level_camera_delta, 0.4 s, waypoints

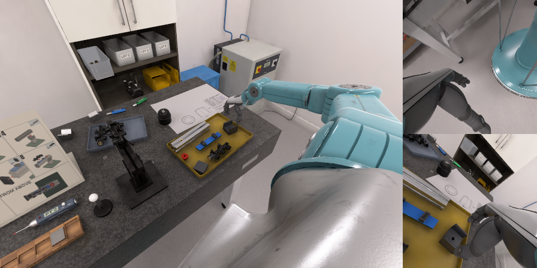R 144 534 645, 1 100 -1, -53 1 85, 64, tips 15 7 125, 21 86 126, 4 87 126. L -197 892 -341, 35 88 -32, 66 -47 -59, 96, tips 15 12 123, 21 -106 124, 4 -106 125. Base. Head -48 45. Camera 1474, 0 71 71, 100 0 0

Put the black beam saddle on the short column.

R500551500500506500499t500500500i500500500m500500500 L500500500 B500500500 E499501
